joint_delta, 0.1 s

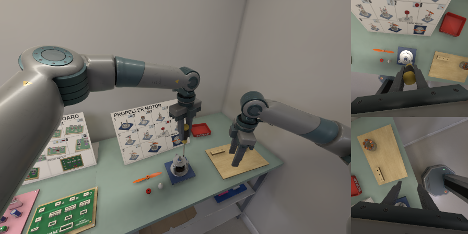R joints 65 63 -56 127 87 -105 -9, 469 -343 188, 0 0 -100, -94 35 0, 56. L joints 110 -6 -108 76 -65 76 102, 583 -154 246, -1 0 -100, 43 -90 0, 29. Torso joints 774. Base. Camera 143 -21 667, 80 -17 -57, -20 -98 0

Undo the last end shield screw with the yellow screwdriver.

R500501500500500500500500 L469522536486456535131490 B500500500
